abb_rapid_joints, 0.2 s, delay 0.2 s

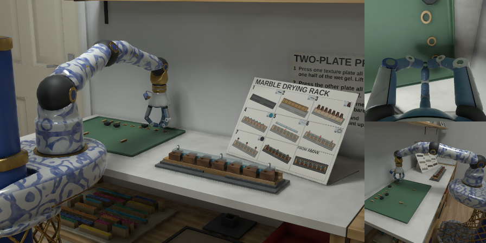R joints -20 71 -31 46 32 69 41, 688 99 31, 0 1 -100, 71 -70 -1, 10, tips 0 -13 132, 11 6 132, -12 7 132. Torso joints 533. Base. Camera -942 -1125 597, 80 54 -26, 56 -83 -1
MoveAbsJ [-20.0,71.3,-30.7,46.2,31.8,68.8,41.0], vmax, fine, tool0;
g_MoveTo 10.0;
Set_thumb [0.0,-12.6,132.3];
Set_index [11.4,6.4,132.2];
Set_middle [-11.6,6.5,132.1];
Set_torso [532.9];
Set_base [0.0,0.0,0.0];

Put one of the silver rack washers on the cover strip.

MoveAbsJ [-22.0,56.4,-32.5,76.8,32.8,56.7,28.4], vmax, fine, tool0;
g_MoveTo 0.0;
Set_thumb [0.0,-9.7,130.4];
Set_index [6.9,4.1,129.3];
Set_middle [-7.6,4.3,129.3];
Set_base [-0.1,-0.2,0.0];
